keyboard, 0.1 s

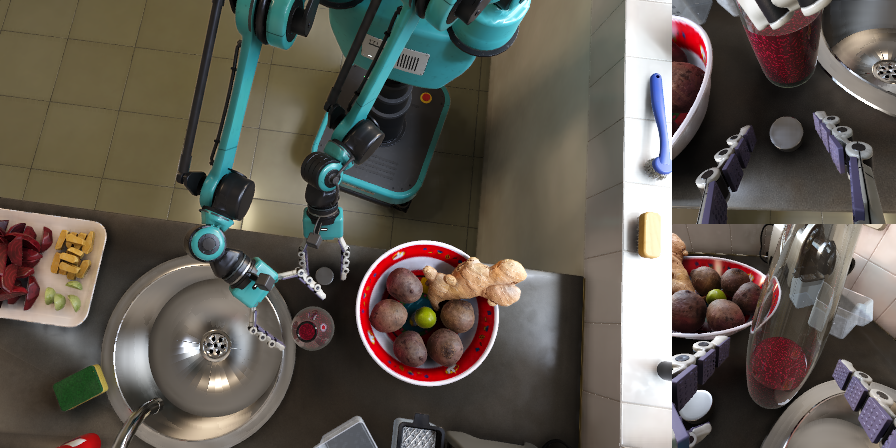R -66 942 -13, 68 47 -56, -63 -1 -78, 116. L -26 1033 96, 1 71 -71, -100 0 -1, 72. Camera 1073, 0 98 20, 100 0 0

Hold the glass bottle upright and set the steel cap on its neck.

R> d6 f3 s5 L> f4 s1
